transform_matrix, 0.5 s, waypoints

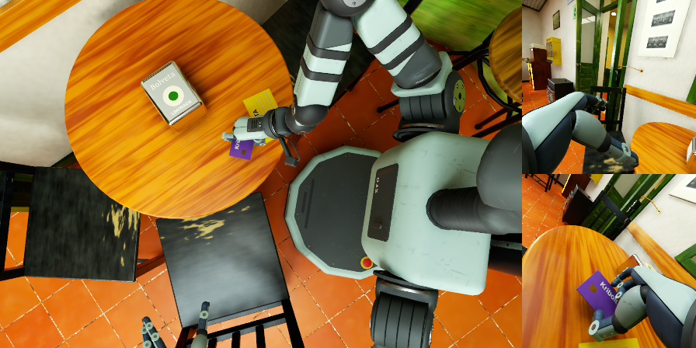R 434 -101 795, 17 15 -97, 98 8 19, 31, tips 13 9 92, 13 69 91, 5 37 57, -9 35 50. L 472 256 1057, 42 -76 -50, -91 -38 -18, 81, tips 13 10 103, 18 -89 104, 3 -89 105, -11 -90 102. Camera 363 55 1709, 1 -9 -100, -99 -17 0
right matrix: -0.102 0.980 0.173 0.434 0.985 0.076 0.153 -0.101 0.136 0.186 -0.973 0.795; gripper: 0.031; thumb: 0.013 0.009 0.092; index: 0.013 0.069 0.091; middle: 0.005 0.037 0.057; ring: -0.009 0.035 0.050
left matrix: 0.047 -0.907 0.419 0.472 -0.526 -0.379 -0.761 0.256 0.849 -0.185 -0.495 1.057; gripper: 0.081; thumb: 0.013 0.010 0.103; index: 0.018 -0.089 0.104; middle: 0.003 -0.089 0.105; ring: -0.011 -0.090 0.102

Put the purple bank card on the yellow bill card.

right matrix: -0.432 0.901 0.034 0.403 0.898 0.427 0.101 -0.141 0.076 0.074 -0.994 0.788; gripper: 0.028; thumb: 0.013 0.012 0.091; index: 0.013 0.066 0.091
left matrix: 0.047 -0.906 0.420 0.472 -0.527 -0.380 -0.760 0.256 0.848 -0.186 -0.496 1.057
